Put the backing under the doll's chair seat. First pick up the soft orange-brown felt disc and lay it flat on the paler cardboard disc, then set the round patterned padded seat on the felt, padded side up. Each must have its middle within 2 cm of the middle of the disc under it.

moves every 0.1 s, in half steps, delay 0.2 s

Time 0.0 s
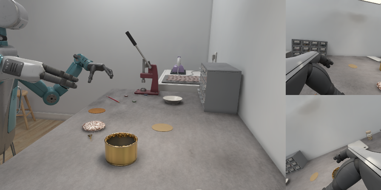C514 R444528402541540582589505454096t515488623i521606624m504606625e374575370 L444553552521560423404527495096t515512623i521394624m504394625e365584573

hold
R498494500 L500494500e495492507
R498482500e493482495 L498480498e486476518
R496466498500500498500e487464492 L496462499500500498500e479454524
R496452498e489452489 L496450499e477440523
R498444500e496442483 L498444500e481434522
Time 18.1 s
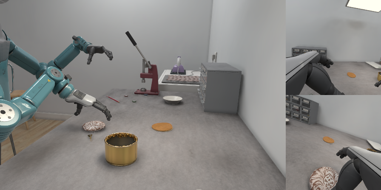C514 R452580468519591537594494467096t515471613i521619616m504622616e407555388 L444528552520560423404527495096t515512623i521394624m504394625e354550581

R500528500t500499500
R498516500t500497498i500495502m500496502
Rt500497498i500500499m500499501
Rt500503501i500501499
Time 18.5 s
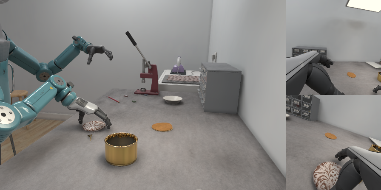C514 R453587469518591536594495467096t515479618i521614620m504615620e405557389 L444528552520560423404527495096t515512623i521394624m504394625e354550581

Ri500498501m500499500
Rt500507503i500494503m500498500
Rt500508502i500492503m500497500
Rt500507502i500494502m500497501
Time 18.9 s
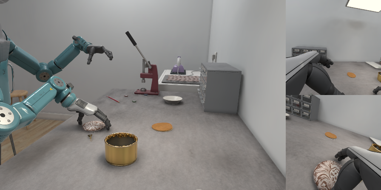C514 R453588469518591536594495467096t515479618i521613620m504614621e405557389 L444528552520560423404527495096t515512623i521394624m504394625e354550581

Rm500497501
Rt499504502i500498501
Rt499507502i500496502m500494503
Rt499508503i500494503m500494503
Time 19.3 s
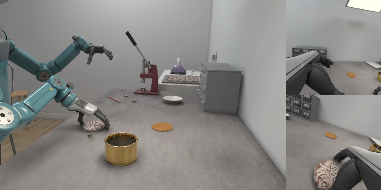C514 R453588469518591537594495467096t516485620i521605623m504611622e405557389 L444528552520560423404527495096t515512623i521394624m504394625e354550581

Rt499508503m500494503
R500504500498500500500i500496502m500494502
R500504500t499506502
R502504500i500498501
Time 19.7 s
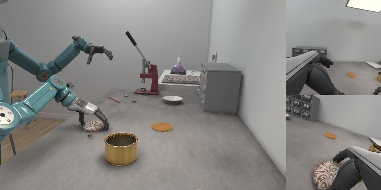C514 R453587469518591537594495467096t516489622i521600626m504608624e405557389 L443528552520560423404527495096t515512623i521394624m504394625e354550581

Rt499506501i500498500m500495501
R500504500t499506501
Rt499511503i500493500m500490501
Ri500493500
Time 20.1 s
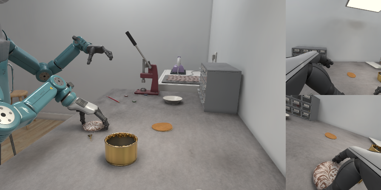C514 R453587469518592536594495467094t516492624i521596627m504605625e405557389 L444528552520560423404527495096t515512623i521394624m504394625e354550581

Rt499510503
Rm499494500
Ri500497500
hold
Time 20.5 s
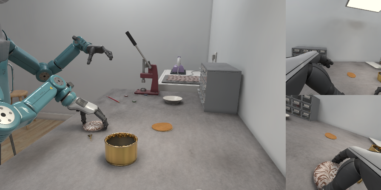C514 R453587469518591536594494467086t516495625i521592627m505600625e406557389 L444528552520560423404527495096t515512623i521394624m504394625e354550581

hold
R500502500
R500496500
R500486500
R502472500
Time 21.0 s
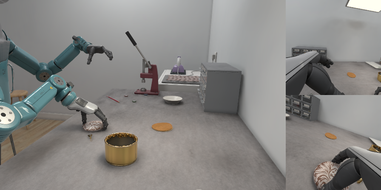C514 R453587469518592536594495467085t516496625i521591626m504599625e406557389 L444528552520560423404527495096t515512623i521394624m504394625e354550581

R512450500500504498500t499504501i500501500m500497501
R530436500500510498500t499503501
R561440500500514500500m500497500e540484531
R587456499500518500500e544480534
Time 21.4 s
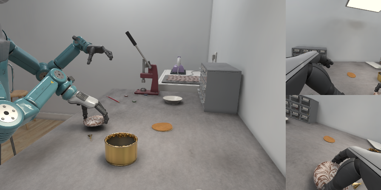C514 R454581469519591536594494466085t516496625i521591626m504599625e408556390 L444528552520560423404527495096t515512623i521394624m504394625e354550581

R601476497502522498500e540484537
R605490497502524498500t500505501i500498500m500496500
R607498498500522498500t500506501
R607500498500522498500t500508501i500497500
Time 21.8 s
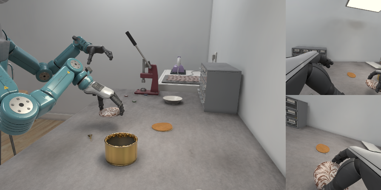C514 R474571469524591533588494452086t515495625i521593626m504599625e416553398 L444528552520560423404527495096t515512623i521394624m504394625e354550581

R607500498502522498500t500509501i500496500m500495500
R607500498502522498500e535476555
R607504498501522496500t499504501i500499500m500496500e535470557
R601508497501518496500t499505501m500495500
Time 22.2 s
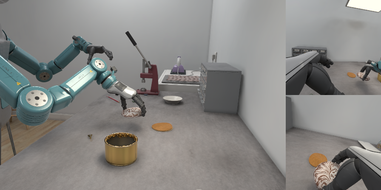C514 R497571468529591530579495439084t516496625i521591626m504599625e423550409 L444528552521560423404527495096t515512623i521394624m504394625e354550581

R579518498500512498500i500499500
R553526497
R526520499
R508508499500502498500
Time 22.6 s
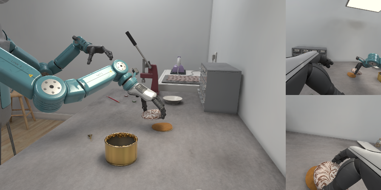C514 R516573468533591527571495430085t515495625i521591626m504599625e430544421 L444528552521560423404527495096t515512623i521394624m504394625e354550581

hold
hold
R511508509
R520516519
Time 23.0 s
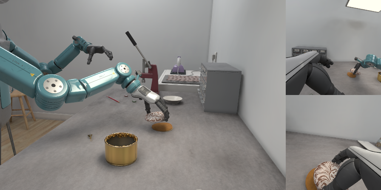C514 R518575467534590527571494429085t515495625i521591626m504599625e430543423 L444528552520560423404527495096t515512623i521394624m504394625e354550581

R525526525
R525532521498498498500
R518532514
R509530509
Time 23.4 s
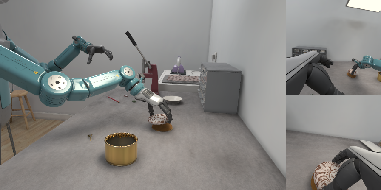C514 R522579471534590526571494430085t515495625i521591626m504599625e431542429 L444528552520560423404527495096t515512623i521394624m504394625e354550581

R503524504
R502518500t500505501i500499500
R500512498t500500499i500505499m500501500
Rt498489496i500516496m500511497
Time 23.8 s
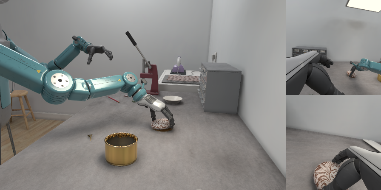C514 R524585473534590526571493430085t515495625i521591626m504599625e431541434 L444528552520560423404527495096t515512623i521394624m504394625e354550581

Rt499483493i500523493m500517495
Rt499484493i500519493m501515494
Rm501509497
Rt500497498i500503498
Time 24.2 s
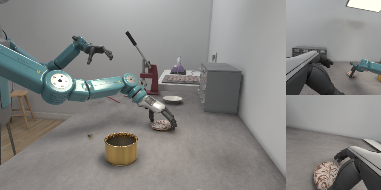C514 R524586473534590526571493430096t515483620i521610621m504612621e431541434 L444528552520560423404527495096t515512623i521394624m504394625e354550581

Rm500501500
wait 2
R500484500
R498466500
R490444497
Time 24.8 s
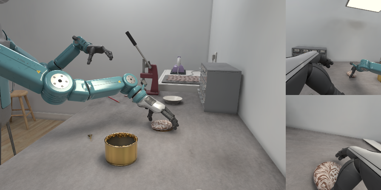C514 R524586473534590526571493430096t515478617i521616618m504617619e431541434 L444528552520560423404527495096t515512623i521394624m504394625e354550581

R481430490e509492465
R466422482
R453420474
R441428470
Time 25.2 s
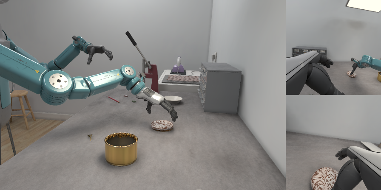C514 R523577472535590526571493430096t515478617i521616618m504617619e432540429 L444528552520560423404527495096t515512623i521394624m504394625e354550581

R436434468
R441448470500500502500
R455462476
R475482489
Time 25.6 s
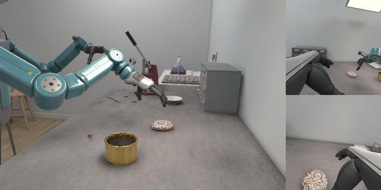C514 R510559466535590526571493430096t515477617i521616618m504617619e431542418 L444528552520560423404527495096t515512623i521394624m504394625e354550581

R492494497
R500500500
hold
hold
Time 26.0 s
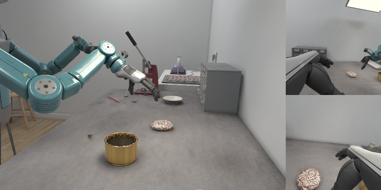C514 R504554463534590526571493430096t515477617i521616618m504617619e430542413 L444528552520560423404527495096t515512623i521394624m504394625e354550581

hold
hold
hold
hold
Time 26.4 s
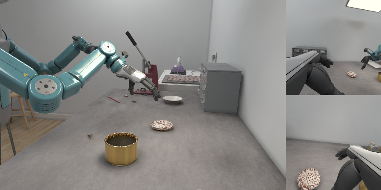C514 R504554463534590526571493430096t515477617i521616618m504617619e430542413 L444528552520560423404527495096t515512623i521394624m504394625e354550581

hold
hold
hold
hold
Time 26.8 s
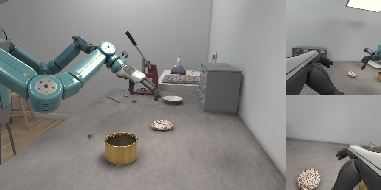C514 R504554463534590526571493430096t515477617i521616618m504617619e430542414 L444528552520560423404527495096t515512623i521394624m504394625e354550581

done
